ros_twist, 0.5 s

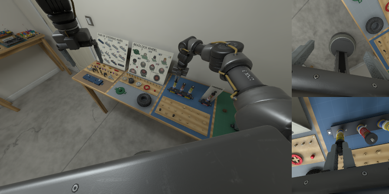R 649 -385 147, 0 0 -100, -62 -78 0, 12. L 550 169 459, 0 0 -100, 0 -100 0, 110. Base. Camera 122 -14 723, 57 -11 -82, -20 -98 0

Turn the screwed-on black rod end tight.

right_twist: {linear: {x: 0.000, y: 0.000, z: 0.000}, angular: {x: 0.00, y: 0.00, z: -2.09}}
right_gripper: {position: 0.008}
left_twist: {linear: {x: 0.000, y: 0.000, z: 0.000}, angular: {x: 0.00, y: 0.00, z: 0.00}}
left_gripper: {position: 0.110}
cmd_vel: {linear: {x: 0.000, y: 0.000}, angular: {z: 0.000}}
